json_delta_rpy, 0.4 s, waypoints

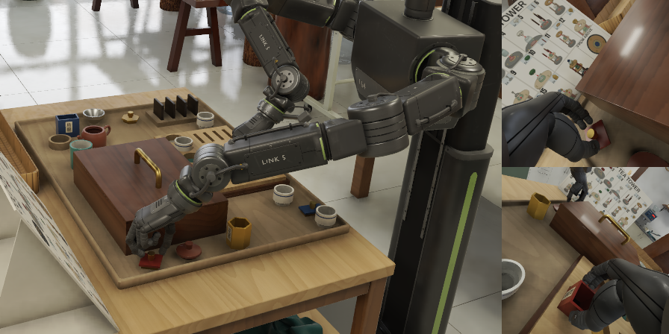R 432 31 855, 0 0 -100, 98 18 0, 34, tips 13 16 104, 20 63 105, 5 63 105, -9 36 47, -18 35 43. L 703 282 841, 0 0 -100, -98 22 0, 24, tips 12 -21 104, 20 -57 106, 5 -58 105, -9 -34 55, -18 -33 50. Base. Camera 978 1397 1614, -33 -82 -46, -94 33 9

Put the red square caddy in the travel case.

{"right": {"position": {"x": -0.5, "y": 0.2, "z": 3.7}, "grip": 0.48, "thumb": {"thumb_x": -0.1, "thumb_y": -2.6, "thumb_z": -0.1}, "index": {"index_x": 0.0, "index_y": 3.6, "index_z": 0.2}, "middle": {"middle_x": 0.1, "middle_y": 3.1, "middle_z": 0.3}, "ring": {"ring_x": -0.2, "ring_y": 0.2, "ring_z": -0.1}, "little": {"little_x": 0.6, "little_y": -0.7, "little_z": 0.6}}, "left": {"position": {"x": -0.2, "y": -0.3, "z": -8.8}, "rotation": {"roll": 0.0, "pitch": -0.1, "yaw": 0.0}, "grip": 0.15, "thumb": {"thumb_x": 0.0, "thumb_y": -5.2, "thumb_z": 0.0}, "index": {"index_x": 0.1, "index_y": 8.0, "index_z": -0.3}, "middle": {"middle_x": 0.0, "middle_y": 6.5, "middle_z": 0.0}, "ring": {"ring_x": -0.2, "ring_y": 0.0, "ring_z": 0.1}, "little": {"little_x": 0.6, "little_y": 0.2, "little_z": -0.1}}}
